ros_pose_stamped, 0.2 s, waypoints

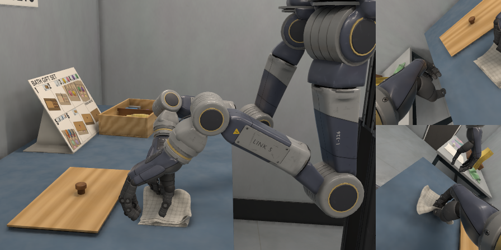R 415 37 54, -5 7 -100, -2 100 7, 0, tips 14 36 125, 21 50 126, 4 52 125, -13 48 122, -27 48 109. L 425 250 107, 0 0 -100, -100 -2 0, 36, tips 15 -22 124, 21 -72 125, 4 -73 125, -13 -73 121, -27 -75 109. Base. Camera 286 958 475, 9 -96 -26, -100 -10 2
right_pose: {position: {x: 0.4152, y: 0.0375, z: 0.0540}, orientation: {x: 0.009, y: -0.999, z: -0.033, w: 0.023}}
right_gripper: {position: 0.0002}
right_thumb: {thumb_x: 0.0136, thumb_y: 0.0361, thumb_z: 0.1245}
right_index: {index_x: 0.0212, index_y: 0.0502, index_z: 0.1256}
right_middle: {middle_x: 0.0044, middle_y: 0.0524, middle_z: 0.1252}
right_ring: {ring_x: -0.0130, ring_y: 0.0478, ring_z: 0.1224}
right_little: {little_x: -0.0272, little_y: 0.0485, little_z: 0.1095}
left_pose: {position: {x: 0.4249, y: 0.2504, z: 0.1074}, orientation: {x: 0.713, y: -0.701, z: 0.000, w: 0.002}}
left_gripper: {position: 0.0358}
left_thumb: {thumb_x: 0.0148, thumb_y: -0.0218, thumb_z: 0.1243}
left_index: {index_x: 0.0210, index_y: -0.0724, index_z: 0.1255}
left_middle: {middle_x: 0.0042, middle_y: -0.0726, middle_z: 0.1249}
left_ring: {ring_x: -0.0128, ring_y: -0.0727, ring_z: 0.1215}
left_little: {little_x: -0.0271, little_y: -0.0752, little_z: 0.1092}
base: {forward: 0.0000, left: 0.0000, turn_left: 0.000}

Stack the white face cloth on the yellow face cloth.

right_pose: {position: {x: 0.4153, y: 0.0426, z: 0.0644}, orientation: {x: 0.009, y: -0.999, z: -0.033, w: 0.022}}
right_gripper: {position: 0.0000}
right_thumb: {thumb_x: 0.0196, thumb_y: 0.0727, thumb_z: 0.1062}
right_index: {index_x: 0.0187, index_y: 0.0287, index_z: 0.1148}
right_middle: {middle_x: 0.0048, middle_y: 0.0428, middle_z: 0.1205}
right_ring: {ring_x: -0.0124, ring_y: 0.0475, ring_z: 0.1220}
right_little: {little_x: -0.0276, little_y: 0.0490, little_z: 0.1095}
left_pose: {position: {x: 0.4246, y: 0.2504, z: 0.1076}, orientation: {x: 0.713, y: -0.701, z: 0.000, w: 0.002}}
left_gripper: {position: 0.0359}
left_thumb: {thumb_x: 0.0149, thumb_y: -0.0215, thumb_z: 0.1243}
left_index: {index_x: 0.0210, index_y: -0.0725, index_z: 0.1254}
left_middle: {middle_x: 0.0042, middle_y: -0.0727, middle_z: 0.1249}
left_ring: {ring_x: -0.0127, ring_y: -0.0728, ring_z: 0.1214}
left_little: {little_x: -0.0271, little_y: -0.0753, little_z: 0.1092}
base: {forward: -0.0001, left: 0.0005, turn_left: 0.000}
